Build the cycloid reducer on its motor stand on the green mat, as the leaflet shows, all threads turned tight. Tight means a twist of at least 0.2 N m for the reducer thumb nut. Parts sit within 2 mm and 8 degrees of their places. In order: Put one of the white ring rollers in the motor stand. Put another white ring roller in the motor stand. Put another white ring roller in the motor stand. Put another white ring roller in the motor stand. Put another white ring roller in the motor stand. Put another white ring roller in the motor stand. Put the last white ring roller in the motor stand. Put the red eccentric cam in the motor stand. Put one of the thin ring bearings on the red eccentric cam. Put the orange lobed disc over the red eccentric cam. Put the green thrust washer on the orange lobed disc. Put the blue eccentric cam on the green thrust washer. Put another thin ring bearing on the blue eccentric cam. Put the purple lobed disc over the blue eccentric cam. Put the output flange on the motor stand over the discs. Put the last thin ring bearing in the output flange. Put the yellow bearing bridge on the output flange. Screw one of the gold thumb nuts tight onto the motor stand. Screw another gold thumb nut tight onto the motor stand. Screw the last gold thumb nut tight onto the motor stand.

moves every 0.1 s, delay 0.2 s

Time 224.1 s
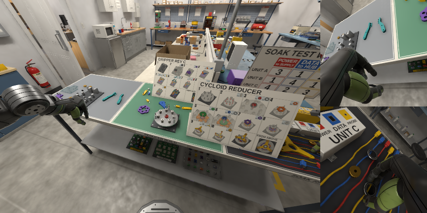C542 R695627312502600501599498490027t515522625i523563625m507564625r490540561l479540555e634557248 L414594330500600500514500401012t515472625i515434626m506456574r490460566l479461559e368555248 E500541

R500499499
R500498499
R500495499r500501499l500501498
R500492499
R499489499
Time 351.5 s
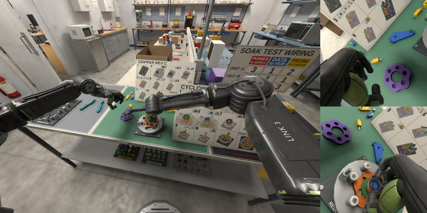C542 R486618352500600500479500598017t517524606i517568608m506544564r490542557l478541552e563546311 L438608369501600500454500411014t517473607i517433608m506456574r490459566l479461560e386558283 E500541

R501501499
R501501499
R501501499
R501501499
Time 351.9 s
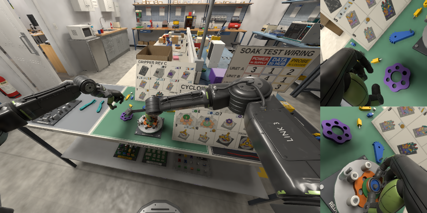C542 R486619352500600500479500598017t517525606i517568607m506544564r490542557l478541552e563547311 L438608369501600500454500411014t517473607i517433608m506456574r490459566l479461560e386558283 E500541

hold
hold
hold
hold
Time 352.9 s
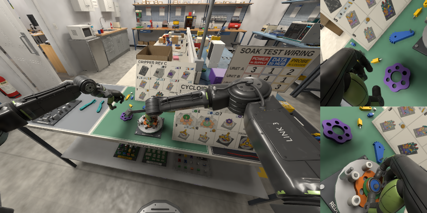C542 R486619352500600500479500598017t517524607i517568608m506544564r490542557l478541552e563547311 L438608369501600500454500411023t517479608i516426610m506456574r490459566l479461560e386558284 E500541

Rt499497500 Lt500513504
Ri499504500
Rt499500499 Lt499501500
Ri499505501
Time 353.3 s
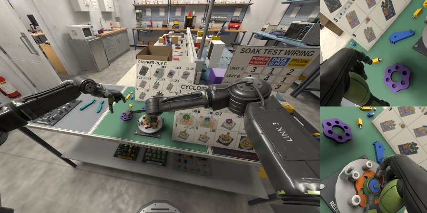C542 R486619352500600500479500598022t517520607i518569607m506544564r490542557l478541552e563547311 L438608369501600500454500411062t516505624i515400625m506456574r490459566l479461560e386558284 E500541

hold
Ri499504501 L502499499
hold
hold
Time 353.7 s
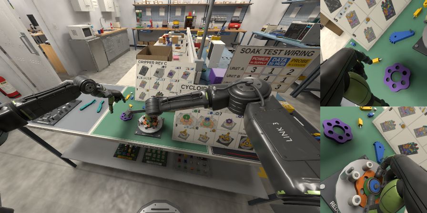C542 R486619352500600500479500598023t516520606i517571607m506544564r490542557l478541552e563547311 L438608369501600500454500411063t515506624i515400625m506456574r490459566l479461560e386558284 E500541

R502487499i498503501 L505502499
R501475495 L510507499
R498474478i500501500m500499503r500500502l500500502e500481497 L513516499
R497480461500499500500i500499499m500499506l501498503e499482497 L513523498
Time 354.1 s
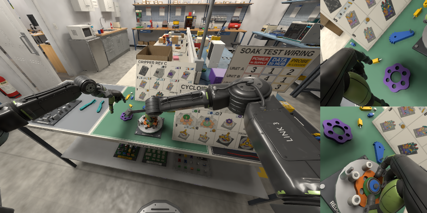C542 R486618352500600500479500598024t516520606i517574608m506544564r490542557l478541552e564546311 L439609369501600500454500411063t515506624i515400625m506456574r490459566l479461560e387558284 E500541

R511481461500497499500t501500500m500499507r500498506l501497503e513483495 L509523498
R529478472500496498500i500499500m500500506l500499503e529482491 L505517498
R541476486500495497500m500500504r500500504l500500502e540483487 L504508499
R546475496500494497500m500500503r500500502l500500502e545485483
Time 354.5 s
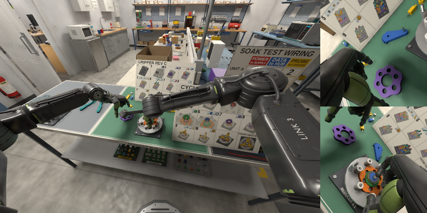C542 R487609339501600501477500597024t516520606i516574607m506543569r490542560l479539555e567538309 L443618369501600500453500411063t515506624i515400625m506456574r490459566l479461560e389562286 E500541

R547475501500493497500r500500502l501499502e547486479
R547475502501493497500l500500502 L500499499
R546475502501494497500r500500502l501500502
R546476502501494496500
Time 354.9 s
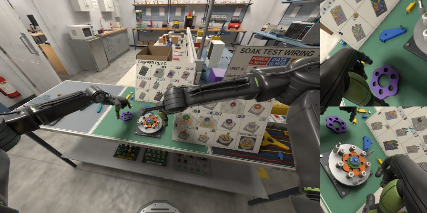C542 R506598336505600502469500595024t517520606i516574608m506543574r490541564l478539557e586531301 L444620369501600500454500411063t515506624i515400625m506456574r490459566l479461560e389562286 E500541

R547476502501494497500
R547475502501494497500l500500501e536498468
R546475502501494497500e532499468
R546475502501494497500e530504468
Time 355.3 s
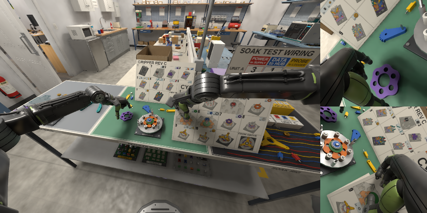C542 R526587338509600504460499592024t517520606i516574608m506543574r490541566l479539559e605529289 L443620369501600500454500411063t515506624i515400625m506456574r490459566l479461560e389563286 E500541

R546475502501494497500e526507470
R546476502501494497500e522508472
R546475502501494497500
R546476502502494496500
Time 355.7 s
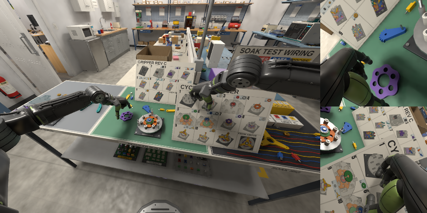C542 R546577339512599507452500588024t517520606i516574608m506543574r490541566l479539560e618531275 L443620369501600500454500411063t515506624i515400625m506456574r490459566l479461560e388563286 E500541

R546475502502493497500
R546475501501493497500
R546476501501494497500
R545476502502494497500
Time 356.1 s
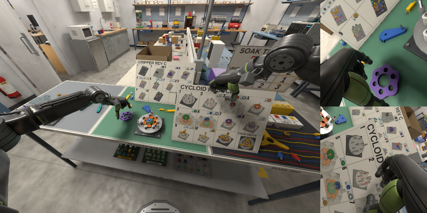C542 R567566341515598511444499583024t517520606i516574608m506543574r490541566l479539560e626535263 L443620369501600500454500411063t515506624i515400625m506456574r490459566l479461560e388563286 E500541

R542476502502494497500e503500491
R538479501502495497500e502498493
R528484500501496498500
R519489500
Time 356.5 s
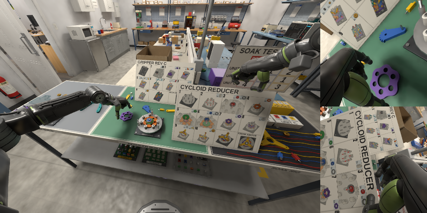C542 R586556342518597515436500577024t517520606i516574608m506543574r490541566l479539560e629538257 L443620369501600500454500411063t515506624i515400625m506456574r490459566l479461560e388563286 E500541

R510494500500499499500
hold
R499498499
hold
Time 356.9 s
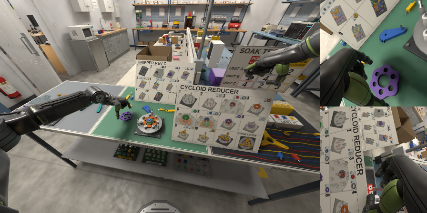C542 R596551343519597517433500574024t517520606i516574608m506543574r490541566l479539560e629538256 L443621369501600500454500411063t515506624i515400625m506456574r490459566l479461560e388563286 E500541

hold
hold
R498499499 L499499499
L498499499
R498499499
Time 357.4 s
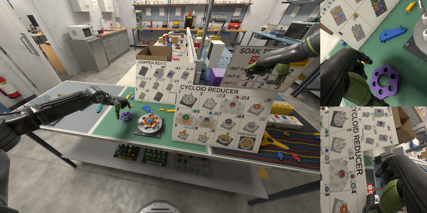C542 R596551343519597517433500574024t517520606i516574608m506543574r490541566l479539560e629538256 L443621369501600500454500411063t515506624i515400625m506456574r490459566l479461560e388563286 E500541

hold
hold
hold
L503505499
L507512500500499500500
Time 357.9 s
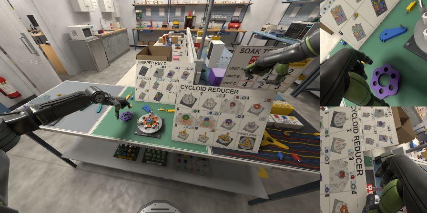C542 R595551343519597517433500574024t517520606i516574608m506543574r490541566l479539560e629538256 L443621369501600500454500411063t515506624i515400625m506456574r490459566l479461560e388563286 E500541

L508516500
L506516499
L503514499
L500510499
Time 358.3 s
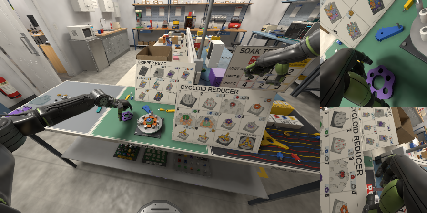C542 R595551343519597517433500574024t517520606i516574608m506543574r490541566l479539560e629538256 L446626369501600500454500411063t515506624i515400625m506456574r490459566l479461560e390565287 E500541

L499504499
hold
hold
hold
Lt501500500
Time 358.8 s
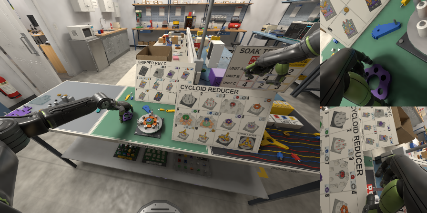C542 R595551343519597517433500574024t517520606i516574608m506543574r490541566l479539560e629538256 L446630369500600500454500411063t515506624i515400625m506456574r490459566l479461560e390567288 E500541

Lt501495500i500506500
hold
Lt500495500i500506500
Lt500494500i500506499
Lt500494500i500507497
Lt500494500i500507494
Lt500493497i500506492
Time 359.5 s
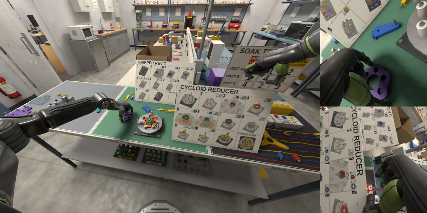C542 R595551343519597517433500574024t517520606i516574608m506543574r490541566l479539560e629538257 L446630369500600500454500411056t515503624i515407625m506456574r490459566l479461560e390567288 E500541

Lt500492500i500503502
Lt500489501i500507504m500500498r500500498l500500498
Lt500485502i501515504m500500497r500500497l501500497
Li501516501
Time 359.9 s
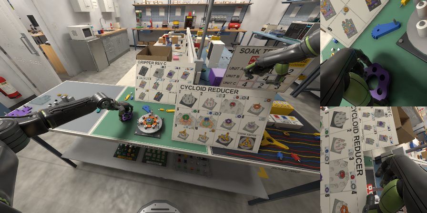C542 R595551343519597517433500574024t517520606i516574608m506543574r490541566l479539560e629538257 L446630369500600499454500411051t515499622i515411619m506456574r490459566l479461560e391567288 E500541

Lt500483501i501516497m500500497r500500497l501499497
Lm500500497r500500497
Lm500500497l500500498
Li502514498m500500497r500500497l500500498
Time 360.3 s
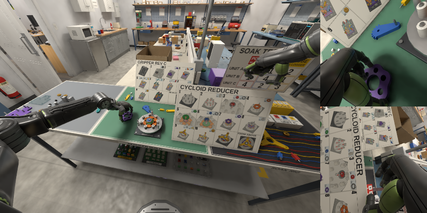C542 R595551343519597517433500574024t517520606i516574608m506543574r490541566l479539560e629538257 L446630369500600499454500411050t515499624i515412623m506456571r490460563l479461557e390567288 E500541

hold
Lm500500497r500499497l500499498
hold
L498499499m500500497r500499498l500499498
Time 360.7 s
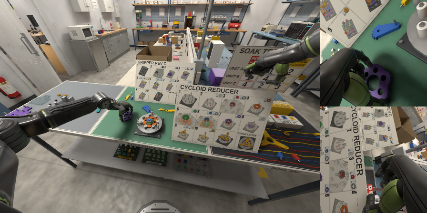C542 R595551343519597517433500574024t517520606i516574608m506543574r490541566l479539560e629538256 L446630369500600499454500411050t515499624i515413621m506456567r490460559l479460554e390567288 E500541

L498496499
L499494499
L500490499t501483500m500499498r500499499l500499499
L499487499
